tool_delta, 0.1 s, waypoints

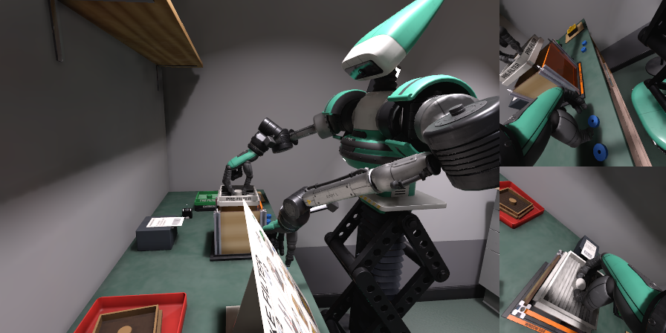R -36 253 829, 0 100 2, -100 0 -8, 19, tips 16 31 124, 24 65 125, 6 64 125, -10 42 56, -22 42 51. L 93 395 667, 0 100 0, 34 0 -94, 37, tips 15 -21 124, 24 -73 125, 6 -73 125, -10 -40 66, -21 -39 60. Base. Camera 450, 0 21 98, 100 0 0

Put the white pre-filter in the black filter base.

R501500501500500500486t501513496i499493498m500493497r500500500l501500501 L500500500500500500499t500500500i500501500m500501500r500499499l500500500 B500500500
